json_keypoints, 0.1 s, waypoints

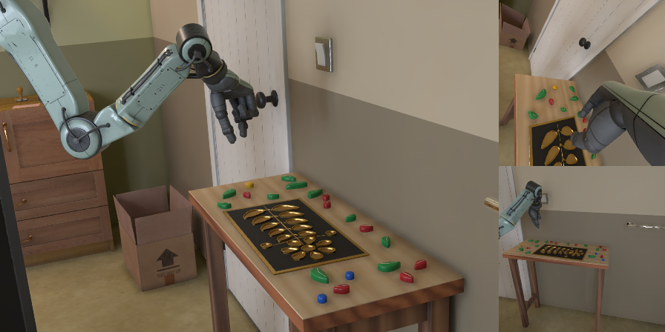R 571 133 215, 17 -5 -99, 26 97 0, 20, tips 19 29 148, 20 84 150, 8 53 90, -13 48 80. Base. Camera 959 -1297 575, -24 93 -29, 97 23 -7
{"arm": {"points": [551.4, 138.6, 332.9, 566.1, 113.6, 214.8, 576.5, 152.5, 214.7], "thumb": [19.4, 28.7, 148.5], "index": [20.1, 83.6, 150.0], "middle": [7.9, 52.6, 89.8], "ring": [-13.5, 48.4, 80.1]}, "base": [0.0, 0.0, 0.000]}

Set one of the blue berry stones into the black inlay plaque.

{"arm": {"points": [551.1, 139.1, 332.9, 565.7, 113.8, 214.8, 576.6, 152.5, 214.7], "thumb": [19.2, 28.6, 148.5], "index": [20.0, 83.0, 150.1], "middle": [7.7, 52.6, 89.5], "ring": [-12.7, 48.4, 80.0]}, "base": [0.0, 0.0, -0.100]}
